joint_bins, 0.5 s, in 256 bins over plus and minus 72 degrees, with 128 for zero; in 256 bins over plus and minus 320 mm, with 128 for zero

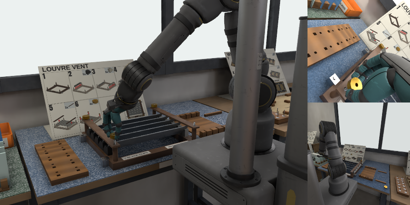R joints -62 9 6 127 -59 38 105, 282 321 107, 0 0 -100, 99 17 1, 20, tips 13 23 104, 20 55 105, 5 56 105. Torso joints 522. Base. Camera -466 625 421, 83 -49 -26, -51 -86 -1

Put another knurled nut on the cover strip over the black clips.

121 143 127 112 142 153 150 19 128 126 129 128 129 128 128 129 128 128 128 128 128
